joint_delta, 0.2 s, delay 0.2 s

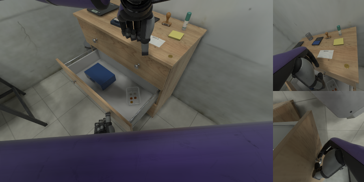R joints 27 -1 -94 93 123 85 100, 502 181 482, 96 5 29, 27 26 -93, 10, tips 29 57 195, 30 109 197, 11 79 109, -18 75 98, -39 73 89. L joints 117 13 -85 114 68 -96 103, 667 -76 888, 1 -9 -100, -100 -5 0, 16, tips 29 -52 196, 30 -112 198, 11 -76 130, -17 -70 116, -37 -68 104. Torso joints 208. Camera 188 -5 1225, 55 -4 -84, -7 -100 0

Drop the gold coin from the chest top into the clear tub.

R498499500496501499504490t502516495i503484493m500500500r500501500l501500500 L519398504415513518430501t500500500i500500500m500500500r500500500l501500500 T503
